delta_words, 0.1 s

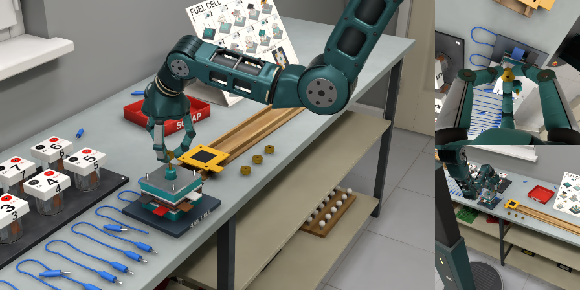R -104 631 1133, 0 100 0, 70 0 -71, 17, tips 0 -16 150, 15 8 150, -15 9 151. Base. Camera 744, 0 48 88, 100 0 0

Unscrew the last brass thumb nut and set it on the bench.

R right 11 up 19 away 10 cw 3 open 28t500538470i455474449m545474449 B500500500
